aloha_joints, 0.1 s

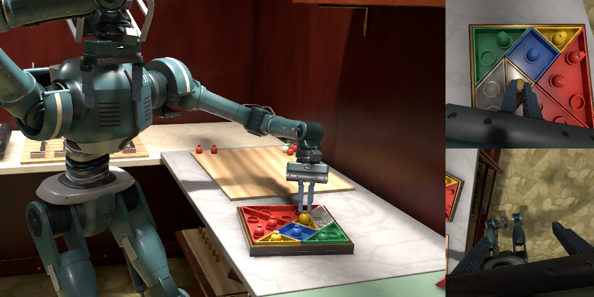R joints 153 46 -118 104 -46 100 -128, 355 -217 399, 0 0 -100, 0 -100 0, 110. L joints 52 51 -50 89 -100 76 -31, 539 263 70, 23 -36 -90, -85 -53 0, 11. Torso joints 365. Base. Camera 1242 -884 600, -63 73 -27, 75 66 3
[0.905, 0.899, -0.866, 1.559, -1.750, 1.320, -0.542, 0.10, 2.668, 0.796, -2.067, 1.821, -0.797, 1.750, -2.238, 1.00, 0.365, 0.000, 0.000, 0.000]

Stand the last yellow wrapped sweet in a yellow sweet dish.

[0.893, 0.896, -0.869, 1.553, -1.755, 1.306, -0.547, 0.00, 2.669, 0.797, -2.067, 1.821, -0.796, 1.750, -2.238, 1.00, 0.365, 0.000, 0.000, 0.000]
